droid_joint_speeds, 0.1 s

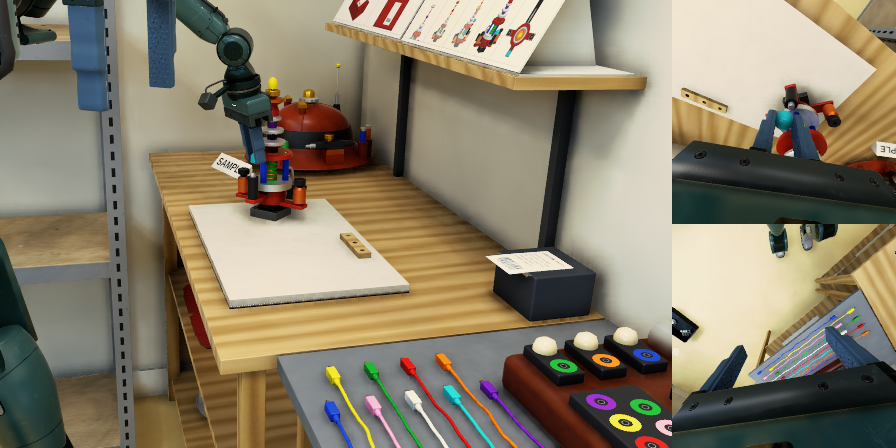R joints 116 46 -93 114 -67 97 -111, 381 -169 1176, 0 0 -100, 0 100 0, 110. L joints 47 111 -87 97 94 -41 33, 236 645 918, 15 14 -98, -70 71 0, 23. Torso joints 468. Base. Camera 659 -739 1273, -18 93 -32, 98 20 4

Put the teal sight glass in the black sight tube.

[0.00, 0.00, 0.00, 0.01, 0.00, 0.00, 0.00, 0.00, -0.01, -0.01, -0.01, 0.00, -0.01, 0.02, 0.01, 0.87, 0.000, 0.000, 0.000, 0.00]
